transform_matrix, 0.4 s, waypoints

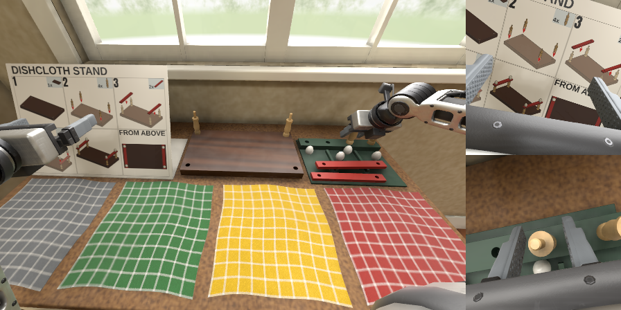R 466 -550 55, 54 -20 -82, -35 -94 0, 43. L 507 202 217, 96 -17 -21, -18 -98 0, 110. Base. Head -18 42. Camera 119 -26 404, 71 -23 -67, -31 -95 0
right matrix: 0.770 -0.347 0.536 0.466 -0.287 -0.938 -0.195 -0.550 0.570 -0.003 -0.821 0.055; gripper: 0.043
left matrix: 0.203 -0.178 0.963 0.507 -0.040 -0.984 -0.173 0.202 0.978 -0.003 -0.207 0.217; gripper: 0.110
base: 0.000 0.000 0.000
head: -0.315 0.734

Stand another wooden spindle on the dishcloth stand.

right matrix: 0.766 -0.349 0.539 0.466 -0.287 -0.937 -0.199 -0.550 0.575 -0.002 -0.818 0.053; gripper: 0.032
left matrix: 0.203 -0.177 0.963 0.507 -0.040 -0.984 -0.172 0.202 0.978 -0.004 -0.207 0.217
base: 0.000 0.000 -0.001
